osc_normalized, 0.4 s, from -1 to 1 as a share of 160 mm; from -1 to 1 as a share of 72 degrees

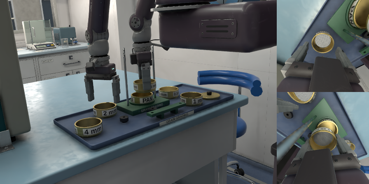R 456 -9 100, -2 0 -100, 87 -50 -1, 83. L 500 146 71, 1 -1 -100, -87 -49 0, 94. Base. Camera -346 617 351, 77 -57 -27, -61 -79 -6

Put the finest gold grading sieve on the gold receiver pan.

[0.115, 0.005, -0.016, 0.000, 0.000, 0.000, -0.53, -0.002, -0.002, 0.002, 0.000, 0.000, 0.000, -1.00, 0.000, 0.000, 0.000]
